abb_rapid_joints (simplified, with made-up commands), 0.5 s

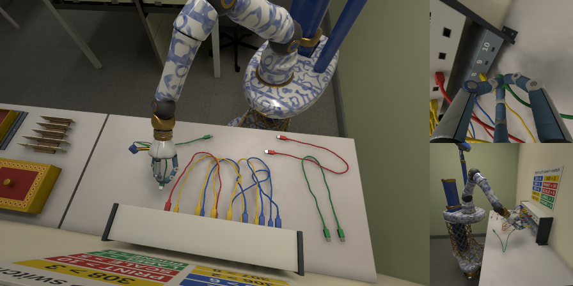R joints 30 44 11 98 84 27 57, 684 -106 909, 68 31 -66, -60 -27 -75, 6, tips 0 -5 144, 13 5 145, -12 5 145. Torso joints 526. Base. Camera 706 168 1566, -32 -28 -90, -56 83 -5
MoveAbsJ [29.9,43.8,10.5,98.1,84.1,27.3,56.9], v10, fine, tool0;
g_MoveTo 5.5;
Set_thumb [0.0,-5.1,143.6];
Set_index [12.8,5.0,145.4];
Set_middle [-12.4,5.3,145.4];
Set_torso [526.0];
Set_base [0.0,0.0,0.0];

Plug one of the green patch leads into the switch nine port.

MoveAbsJ [28.0,50.5,13.6,93.5,91.5,23.9,50.0], v150, fine, tool0;
g_MoveTo 0.0;
Set_thumb [0.0,0.4,140.5];
Set_index [-8.2,-1.0,132.4];
Set_middle [8.6,-0.8,133.4];
